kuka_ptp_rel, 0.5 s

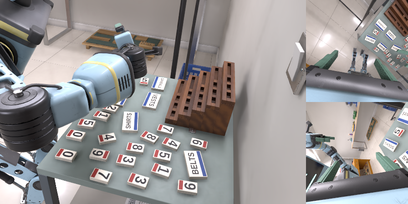R joints 142 66 -105 115 -5 42 -11, 465 -130 238, 2 99 -16, 35 -16 -92, 110. L joints 167 24 -94 73 -53 115 -125, 474 154 384, 0 0 -100, 0 -100 0, 110. Torso joints 330. Base. Camera 356 -959 594, 22 79 -58, 97 -21 8

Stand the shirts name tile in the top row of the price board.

R: PTP_REL {A1 -0.04, A2 3.47, A3 -7.24, A4 9.44, A5 10.36, A6 -27.12, A7 26.70}
